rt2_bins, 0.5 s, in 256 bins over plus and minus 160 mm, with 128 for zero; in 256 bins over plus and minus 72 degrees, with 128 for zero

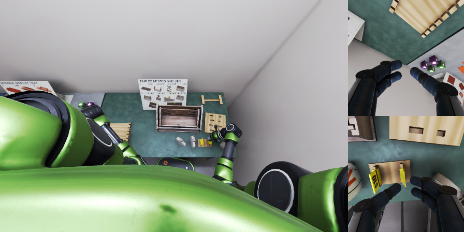R 370 -240 108, 2 -5 -100, 24 -97 5, 16, tips 0 -17 145, 12 16 146, -12 16 146. L 302 572 318, 45 30 -84, -68 73 -11, 14, tips 0 16 145, 12 -16 147, -12 -15 147. Base. Camera 91 14 1021, 41 9 -91, 21 -98 0

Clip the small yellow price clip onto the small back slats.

0 128 128 112 128 129 127 223 128 128 128 128 128 128 128 128 128 128 128 128 128 128 128 226 128 128 128 128 128 128 128 128 128 128 128 128
